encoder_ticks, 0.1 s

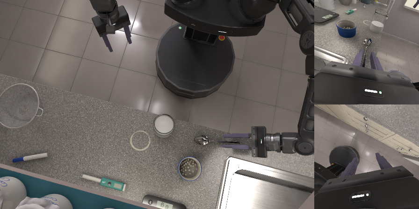R joints 111 19 112 109 -33 73 -32, 432 -329 159, 14 11 -98, 65 -76 0, 66. L joints 13 56 -10 59 51 76 -117, 668 159 33, 16 -85 -50, -98 -19 1, 28. Torso joints 558. Camera 799 -90 968, -21 -5 -98, -25 97 0
3306,2270,3317,3290,1668,2875,1683,66,2196,2687,1937,2722,2623,2917,712,28,558

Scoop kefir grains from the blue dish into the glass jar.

3306,2270,3317,3291,1668,2874,1683,66,2213,2693,1968,2717,2599,2905,717,28,558
